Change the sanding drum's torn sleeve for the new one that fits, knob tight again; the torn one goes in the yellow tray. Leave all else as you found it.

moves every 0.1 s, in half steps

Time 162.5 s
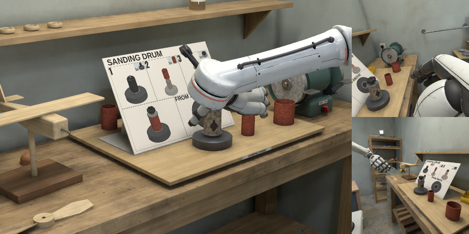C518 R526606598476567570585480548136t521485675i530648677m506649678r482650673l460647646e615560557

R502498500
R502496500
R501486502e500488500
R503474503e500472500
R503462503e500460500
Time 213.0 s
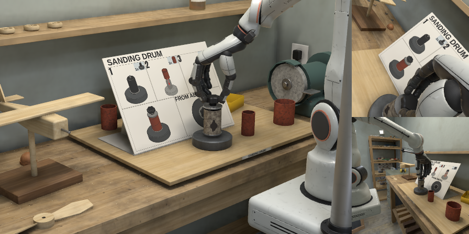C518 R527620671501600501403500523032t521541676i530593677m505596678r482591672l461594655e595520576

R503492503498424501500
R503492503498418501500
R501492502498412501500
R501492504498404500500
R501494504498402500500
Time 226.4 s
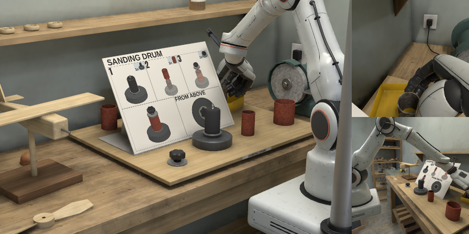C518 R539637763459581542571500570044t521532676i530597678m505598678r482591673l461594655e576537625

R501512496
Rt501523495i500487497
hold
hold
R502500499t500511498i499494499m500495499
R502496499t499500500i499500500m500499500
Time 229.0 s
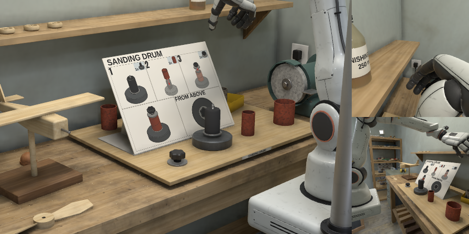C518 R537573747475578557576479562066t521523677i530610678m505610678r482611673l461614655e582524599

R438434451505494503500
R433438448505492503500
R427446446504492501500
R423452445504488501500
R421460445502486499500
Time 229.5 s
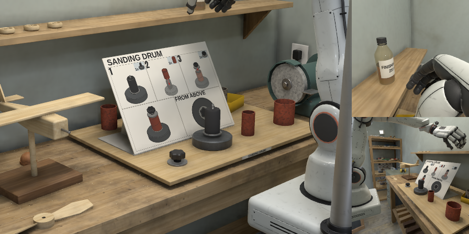C518 R517558733470575558571477566066t521523677i530610678m505610678r482611673l461614655e582522592

R422464443503484497500
R423470439501482496500
R423474437500482494500
R422480433498480491500
R423488429499478489500
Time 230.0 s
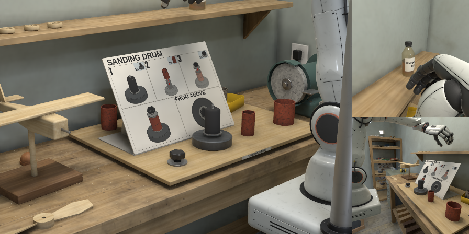C518 R495551716466577554558472576066t521523677i530610678m505610678r482611673l461614655e580522589

R426494425497476487500
R430500425496476484500
R433506423494474482500
R436514420493472480500
R440520419494470476500
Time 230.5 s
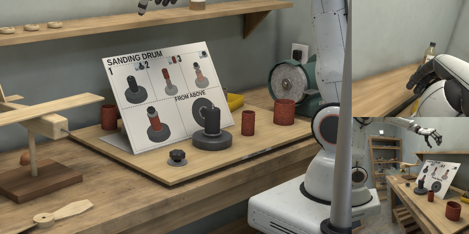C518 R476553694470585543534467588066t521523677i530610678m505610678r482611673l461614655e578522586

R445528418494470474500
R448536419493468469500
R450544419494464466500
R458548423494464466500
R465550427495464464500
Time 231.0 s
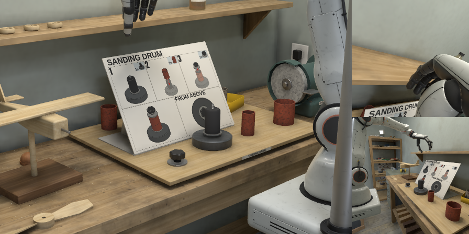C518 R463565672488594533494467594066t521523677i530610678m505610678r482611673l461614655e575523584

R468554432495462464500
R472556439495462464500
R477558445497462462500
R480556449499464465500
R482556456499462465500
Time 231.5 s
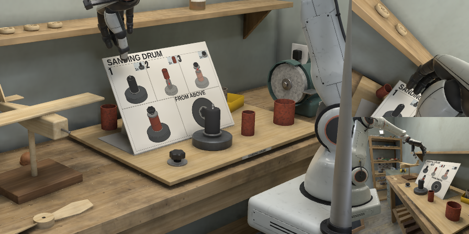C518 R457581656512594531452478585066t521523677i530610678m505610678r482611673l461614655e570524583

R485554463498462467500
R487552472500462467500
R485550478500460467500
R485548488500460469500
R484546496502458469500
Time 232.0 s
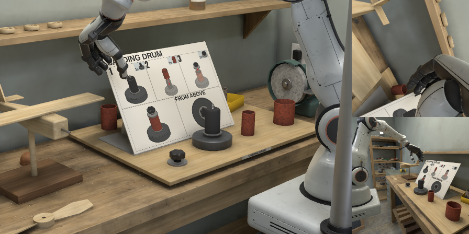C518 R453594651529588539422497563066t521523677i530610678m505610678r482611673l461614655e563526584

R485542502503458472500
R484538506504462476500
R488528507502472482500
R494518507501480488500
R499506504
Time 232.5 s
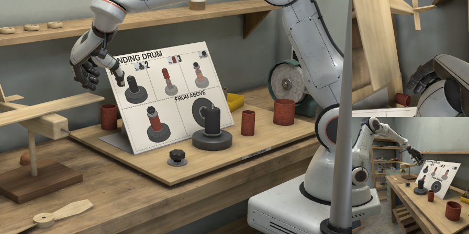C518 R448603652534579551408516536066t521523677i530610678m505610678r482611673l461614655e558529586

R501500502500498502500
hold
hold
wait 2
R506498500
hold
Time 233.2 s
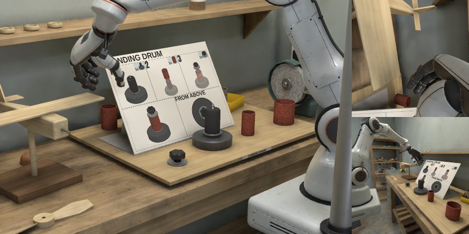C518 R448603653533579551408515536066t521523677i530610678m505610678r482611673l461614655e558529586

R506496501
hold
hold
R500502500
R491516502495498503500
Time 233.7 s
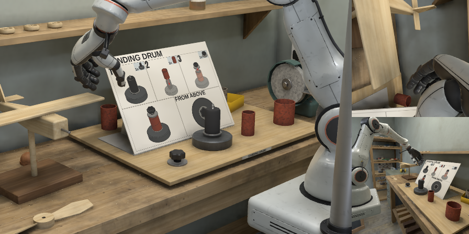C518 R449604653533579551408515536066t521523677i530610678m505610678r482611673l461614655e558529586

R483530504490498506500
R479536511484506513500
R480536515481514518500
R484530521479518519500
R487522526481522520500
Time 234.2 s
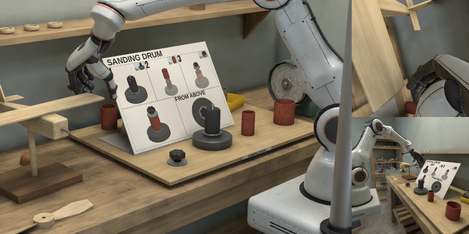C518 R442614655527589536409510541066t521523677i530610678m505610678r482611673l461614655e553531590

R487520536483526518500
R480522546488524515500
R474528553498516510500
R472532555509510504500
R470532552516506500500
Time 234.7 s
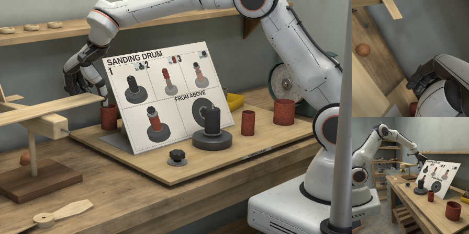C518 R435622667522594525418504556066t521523677i530610678m505610678r482611673l461614655e545538597

R469530550519506497500
R476522537517516498500
R484512521515526500500
R491500510512530503500
R496494507511532507500
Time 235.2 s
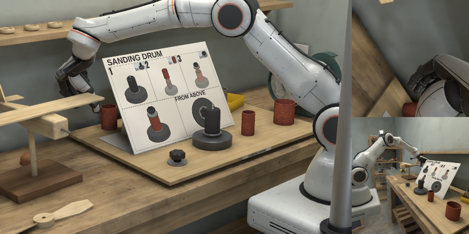C518 R430627677529590531430498571066t521523677i530610678m505610678r482611673l461614655e533549600

R499492512512532509500
R499492518515530506500
R502492532523526500500
R506492543528518495500
R509496548528508487500
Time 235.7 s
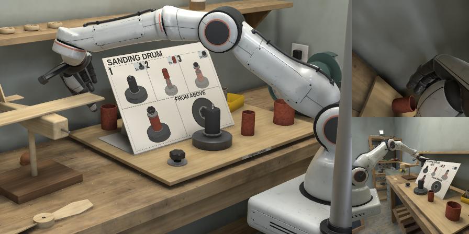C518 R430625684534586538451482585066t521523677i530610678m505610678r482611673l461614655e525559600

R513502547524498477500
R512514542518490471500
R511522540510484469500
R510534535500482469500
R508542533493480471500
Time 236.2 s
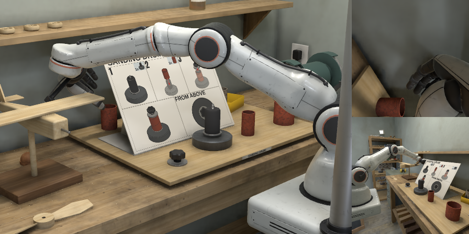C518 R433629697550570551439487578066t521523677i530610678m505610678r482611673l461614655e520569604

R505540528489482479500
R505530522489486487500
R503514511
hold
R502498499
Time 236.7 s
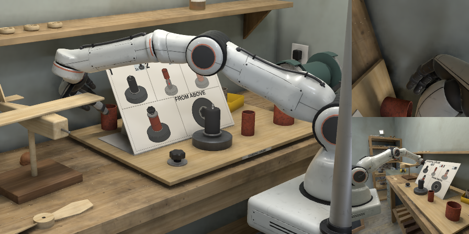C518 R433636701553567551431500572066t521523677i530610678m505610678r482611673l461614655e520574607

hold
R506498501500500500500
R514502512
R523506524500502500500
R529510530500504500500
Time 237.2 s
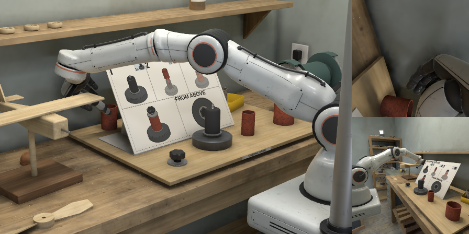C518 R436638704554567551431500572066t521523677i530610678m505610678r482611673l461614655e520573609

R528512530500504500500
R525514525
R525516523
R522516520
R518514517500502502500
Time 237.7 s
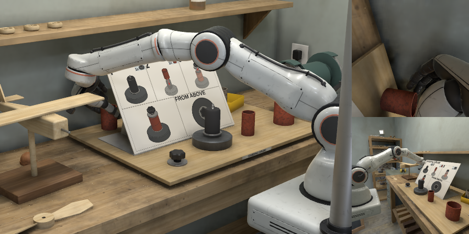C518 R442642711555567550432500574066t521523677i530610678m505610678r482611673l461614655e523572612

R512508509
hold
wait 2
Rm501500500
Rt500506500i500495500m500495500r500494500l500496500
Rt500511500i500489500m500489500r500489500l500490500
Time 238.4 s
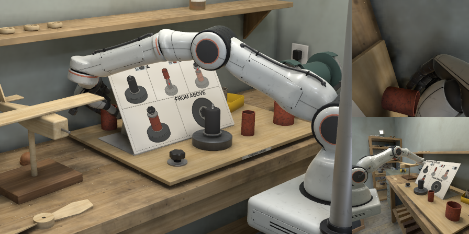C518 R443644712555568549433500574064t521524677i530609678m506609678r482610673l461613655e523572612

R504498499500498500500t500512500i500489500m500488500r500488500l500489500
Rt500511500i500489500m500489500r500490500l500489500
Rt500503499i500499500m500502500r500498500l501497500
R502498500t501513496i499494498m500502499
Rt502524493i499490497m500499498
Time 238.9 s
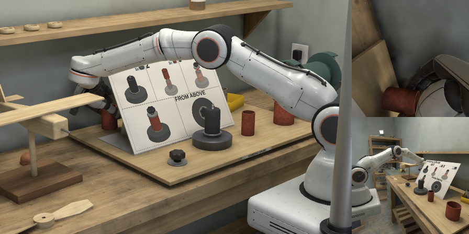C518 R443644712554568550432500574047t521532677i530602678m505599678r482597673l461600655e523571612

R502498500500502500500t503523494i499487497m500496498
R502492499t503522495i499482497m500493499r500498500l500499500
R501484496i499481496r500497500l500498500
R500478494m501493499l500497500
R500480494t502522494
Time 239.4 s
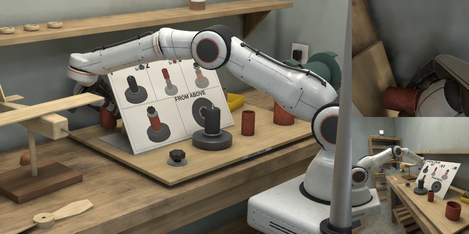C518 R443641711555568549433500574043t521536676i530602678m505598677r482596673l461599655e523571612

R501486496
hold
hold
hold
R493484486504500501500
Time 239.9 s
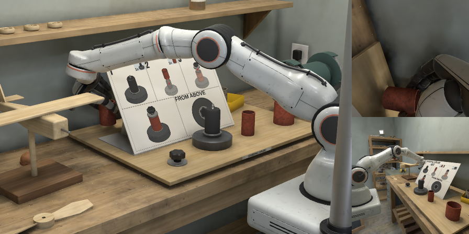C518 R442639711555567550433500574043t521536676i530602678m506598677r482596673l461598655e523570612

R483470469505500503500
R472458456509500506500
R469454451510504511500
R470454447508510518500
R474458448504514526500
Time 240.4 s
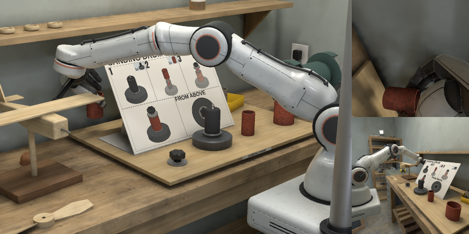C518 R434630700550569553436488576043t521536676i530602678m506598677r482596673l461598655e522567605

R479468453498516531500
R486478457494516533500
R488488451485510533500
R487492445477504527500
R494496443471492515500
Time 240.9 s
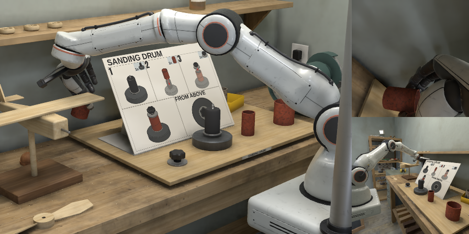C518 R428626685532586540450479584043t521536676i530602678m506598677r482596673l461598655e525559600

R501500449472480505500
R509500463476472496500
R513502481482466489500
R513504491489462487500
R512502495495462488500
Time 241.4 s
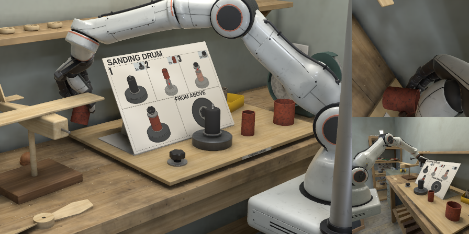C518 R429627676528590533426499567043t521536676i530602678m506598677r482596673l461598655e533549599

R511500497496462491500t503522495i500482496m500494498
R511496497496462493500
R517488484490466499500
R525476467483474508500
R535460453481488512500
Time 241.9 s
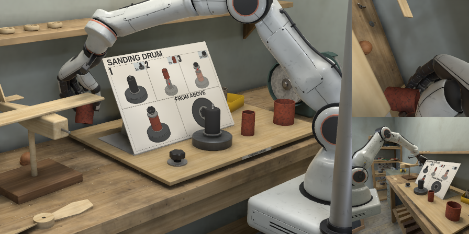C518 R431626672520592534410504543043t521536676i530602678m506598677r482596673l461598655e543540599

R540454440479496509500
R538458440492490500500
R534466449507482489500
R529470460519478482500
R526470471526480480500
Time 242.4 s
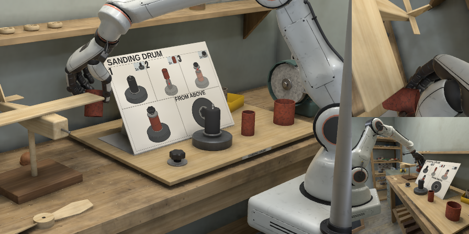C518 R440616657518591536405506531043t521536676i530602678m506598677r482596673l461598655e555531591

R528460478530490481500
R534446482533502486500
R544434482531514491500
R554428481528522497500
R570442483519524497500
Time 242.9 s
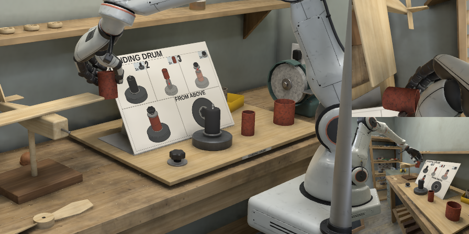C518 R450600653529576558408506538043t521536676i531602678m506598677r482596673l461598655e563526584

R587464489512524493500
R597484506506524491500
R600494519503526495500
R600500530500526498500
R598504535500524500500
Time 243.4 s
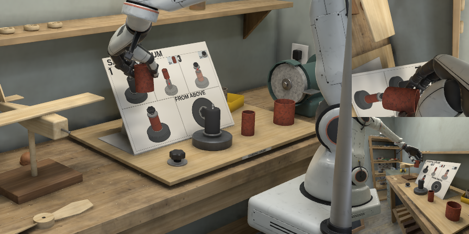C518 R478596655544573553420505559043t521536676i531602678m506598677r482596673l461598655e576522580

R597508539502520499500
R597510541505520497500
R597512541505518497500
R597514541507516498500
R597516541507514498500
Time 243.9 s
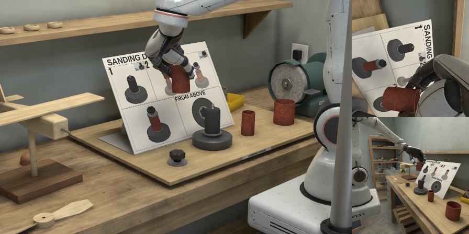C518 R502599664551571548429503570043t521536676i531602678m506598677r482596673l461598655e589520578

R595518539507514498500
R594518536507512496500t504522495
R587518530507510496500
R559524519505506497500
R529530509503504497500
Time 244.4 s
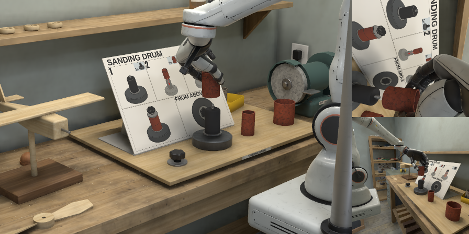C518 R525606672556568546436500577043t522536676i531602678m506598677r482596673l461598655e598520575

R511522505
hold
hold
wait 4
R500500500
hold
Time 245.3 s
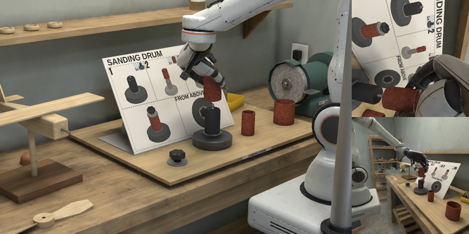C518 R526608673557567547437500578043t522536676i531602678m506598677r482596673l461598655e596520575

hold
R502498500
hold
R502504500500500502500
R504516501499500504500
R506524500499500506500
R506526500t502522495
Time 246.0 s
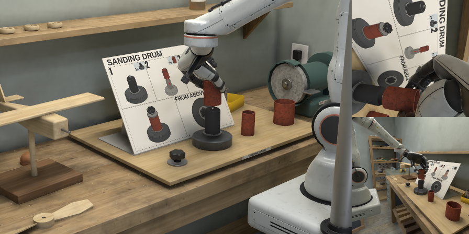C518 R526612673555569546437499578043t522536676i531602678m506598677r482596673l461598655e596520575

R504522501501500504500
R502520500
R502518499
R502518499
R502516500
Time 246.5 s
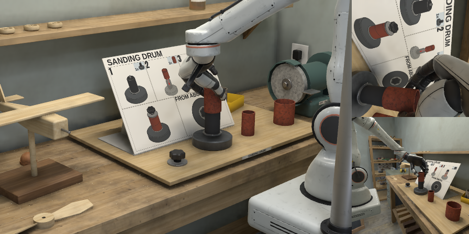C518 R526618673555570546437498577043t522536676i531602678m506598677r482596673l461598655e595520576

hold
hold
hold
R502516500500500500500
R502534500
